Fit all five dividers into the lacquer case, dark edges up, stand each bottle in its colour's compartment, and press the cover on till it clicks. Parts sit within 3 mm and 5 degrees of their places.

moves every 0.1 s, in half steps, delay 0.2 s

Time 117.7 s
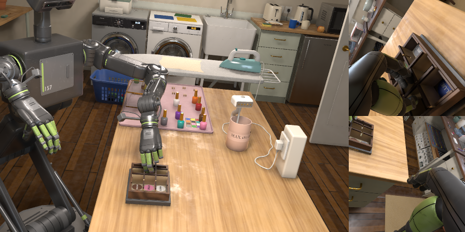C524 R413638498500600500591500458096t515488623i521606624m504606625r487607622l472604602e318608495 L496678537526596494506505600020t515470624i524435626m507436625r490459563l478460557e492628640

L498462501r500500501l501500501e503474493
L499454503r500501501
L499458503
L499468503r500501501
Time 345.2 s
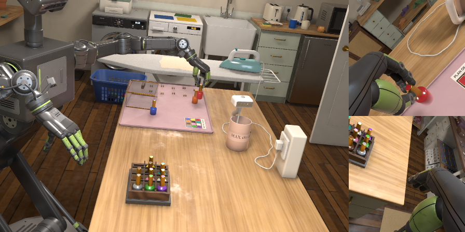C524 R434638485500600500597500476096t515488623i521606624m504606625r487607622l472604602e341608463 L545652697507600499404507526005t515463624i524440625m506445624r490457556l478459551e445614708

L470486398499506503500t504484494i497511496
L470492395498504501500i497513495
L470496395498504501500i497514495m500502500
L469496394500506500500
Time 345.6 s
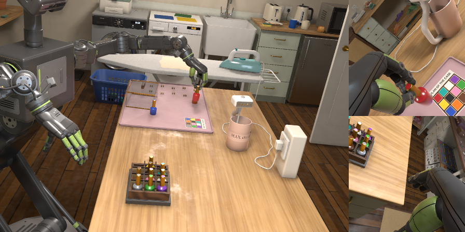C524 R434638485500600500597500476096t515488623i521606624m504606625r487607622l472604602e341608463 L539649674506600499405506529003t515462623i524440626m505448622r490457556l478459551e444613709

L469498394500506500500
L470498395498506501500e528500484
L471498397498506501500t504486495i498513495m500500499e533500481
L470498395t504487496i498512496m501500500e539500475
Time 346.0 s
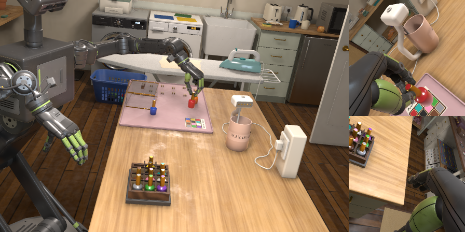C524 R434638485500600500597500476096t515488623i521606624m504606625r487607622l472604602e341607463 L533649651506600498406506533003t515462623i524440626m505448623r490457556l478459551e449614706

L469498396500504500500
L469496396500506500500t503488496
L470498395500506500500t503489496i497510496
L470498395500506500500t503493498i497509497m500499501
